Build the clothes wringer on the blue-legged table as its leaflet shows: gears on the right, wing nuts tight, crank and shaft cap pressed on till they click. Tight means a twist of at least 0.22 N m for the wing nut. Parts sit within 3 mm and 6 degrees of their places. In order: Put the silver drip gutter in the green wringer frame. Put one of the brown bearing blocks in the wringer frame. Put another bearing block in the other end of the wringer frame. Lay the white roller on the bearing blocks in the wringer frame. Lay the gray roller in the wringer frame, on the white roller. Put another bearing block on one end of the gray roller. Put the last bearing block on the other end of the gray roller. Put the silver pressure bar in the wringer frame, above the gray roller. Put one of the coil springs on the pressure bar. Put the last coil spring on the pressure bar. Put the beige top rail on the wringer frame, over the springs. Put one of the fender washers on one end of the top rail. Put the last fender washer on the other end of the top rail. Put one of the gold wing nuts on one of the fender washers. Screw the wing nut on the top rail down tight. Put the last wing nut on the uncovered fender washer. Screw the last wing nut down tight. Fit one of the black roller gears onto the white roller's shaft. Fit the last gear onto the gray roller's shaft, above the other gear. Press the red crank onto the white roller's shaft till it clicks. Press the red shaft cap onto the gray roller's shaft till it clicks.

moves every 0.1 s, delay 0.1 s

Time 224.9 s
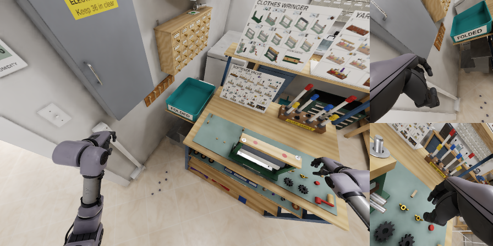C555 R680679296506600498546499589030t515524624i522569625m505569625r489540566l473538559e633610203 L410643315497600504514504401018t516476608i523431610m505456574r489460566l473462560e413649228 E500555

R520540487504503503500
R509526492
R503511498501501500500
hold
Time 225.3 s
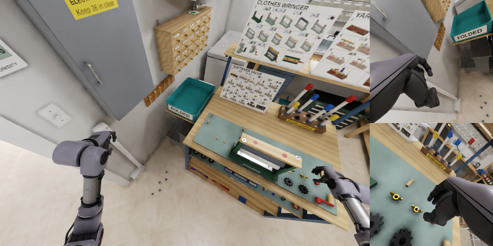C555 R689694291501600503550497587030t515524624i522569625m505569625r489540566l473538559e628620208 L410643315497600504514504401018t516476608i523431610m505456574r489460566l473462560e413649228 E500555

hold
R499501500
hold
R499501499
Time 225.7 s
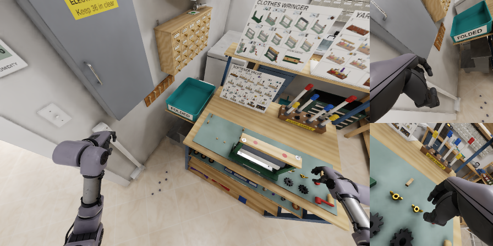C555 R689694291502600503550496586030t515524624i522569625m505569625r489540566l473538559e627621209 L410643315497600504514504401018t516476608i523431610m505456574r489460566l473462560e413649228 E500555

hold
hold
hold
R496509504
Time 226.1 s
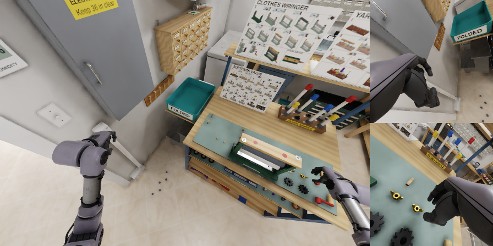C555 R688695291502600503550496586030t515524624i522569625m505569625r489540566l473538559e627621208 L410643315497600504514504401018t516476608i523431610m505456574r489460566l473462560e413649228 E500555

R493519508
R492526509
R495525508500499500500
R498522504
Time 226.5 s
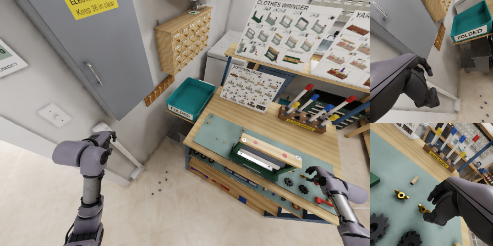C555 R686703294501600503550496586030t515524624i522569625m505569625r489540566l473538559e623626213 L410643315497600504514504401018t516476608i523431610m505456574r489460566l473462560e413649228 E500555

R499519502
R499512500
hold
hold
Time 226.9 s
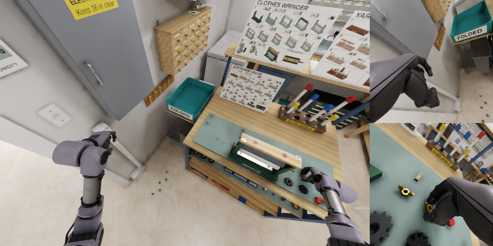C555 R686709294501600503550496587030t515524624i522569625m505569625r489540566l473538559e619629221 L410643315497600504514504401018t516476608i523431610m505456574r489460566l473462560e413649228 E500555

hold
Rt500502500i500498500m500499500
Rt500505500i500495500m500495500
hold
Rt500506500i499495500m500495500
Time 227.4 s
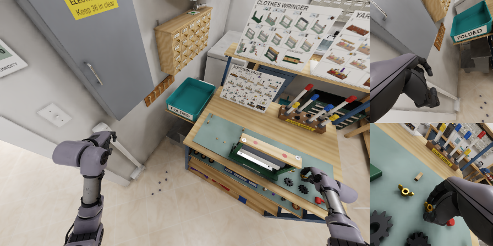C555 R686709294501600503550497587028t515524625i522567625m505567625r489540566l473538559e619629221 L410643315497600504514504401018t516476608i523431610m505456574r489460566l473462560e413649228 E500555

Rt500507500i500495500m500495500
Rt500507499i499495500m500495500
Rt500509499i499494500m500495500
Rt500510499i499494500m500495500
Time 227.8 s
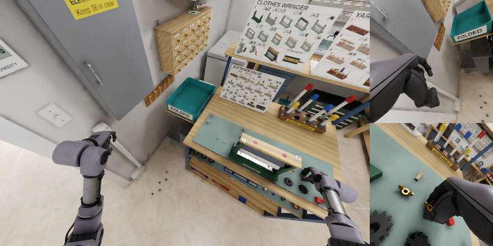C555 R686709294501600503550497587020t515526626i522561626m505561625r489540566l473538559e619629221 L410643315497600504514504401018t516476608i523431610m505456574r489460566l473462560e413649228 E500555

Ri499494500m500495500
Rt500509499i499493500m500495500
Rt500507498i500497499m500499499
Rt501512497i500496498m500498498r500501498l500500499
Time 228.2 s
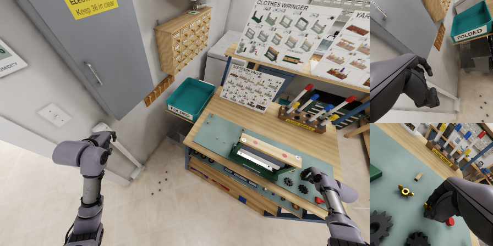C555 R686708294501600503550497587012t515529626i521555627m505556626r489540566l473538559e619629221 L410643315497600504514504401018t516476608i523431610m505456574r489460566l473462560e413649228 E500555

R500500499t501513496i500496497r500500497l500500497
R500488499i500498498m500497499r500500497
R500475501t502510498m500497499r500500497l500500498
R495464509t501508498r500500497l500500498
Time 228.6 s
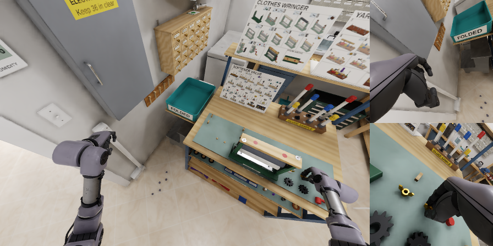C555 R685707294501600503550497587010t514531625i521555626m505557626r489540563l473538557e620628219 L410643315497600504514504401018t516476608i523431610m505456574r489460566l473462560e413649228 E500555

R487460517500499501500i500495498m500495498r500500497
R480459524t501509498r500501498l500501498
R477461526500499502500i500495498r500501498
R475462529r500501498l500501498
